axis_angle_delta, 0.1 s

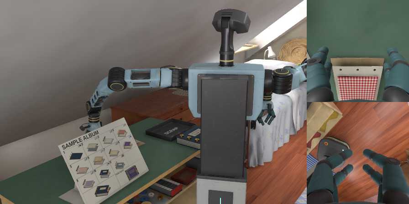R 469 -211 142, 0 0 -100, 42 -91 0, 20, tips 19 -18 131, 19 18 131, -19 18 131, -19 -18 131. L 139 712 75, -6 3 -100, 51 86 0, 112, tips 19 66 131, 19 -66 131, -19 -66 131, -19 66 131. Base. Camera -1497 -49 850, 93 24 -29, 24 -97 -3

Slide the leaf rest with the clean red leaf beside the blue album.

right position: 0.0 0.0 0.0; rotation: 0.51 0.86 -0.07 0.1; thumb: 0.0 0.0 0.0; index: 0.0 0.0 0.0; middle: 0.0 0.0 0.0; ring: 0.0 0.0 0.0
left position: -0.1 0.0 -0.2; rotation: 0.57 0.82 0.06 0.1; thumb: 0.0 -0.1 0.0; index: 0.0 0.0 -0.1; middle: 0.0 0.0 0.1; ring: 0.0 -0.1 0.1
base: 0.0 0.0 0.0
